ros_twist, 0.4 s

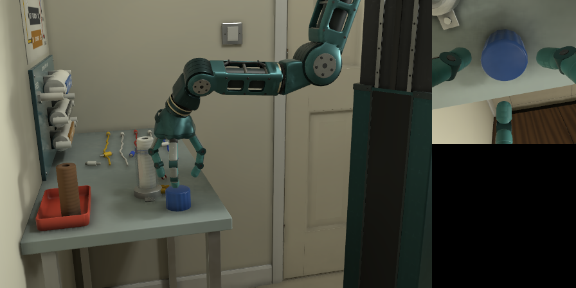R 429 -225 81, 0 -1 -100, -38 92 -1, 74, tips 0 -45 153, 39 22 152, -39 23 153. Base. Camera 977 670 440, -57 -77 -27, -80 60 -2

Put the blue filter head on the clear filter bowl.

twist: {linear: {x: 0.000, y: 0.000, z: -0.099}, angular: {x: 0.00, y: 0.00, z: 0.00}}
gripper: {position: 0.069}
thumb: {thumb_x: 0.000, thumb_y: 0.000, thumb_z: 0.001}
index: {index_x: 0.004, index_y: 0.002, index_z: 0.001}
middle: {middle_x: -0.004, middle_y: 0.002, middle_z: 0.000}
cmd_vel: {linear: {x: 0.000, y: 0.000}, angular: {z: 0.000}}
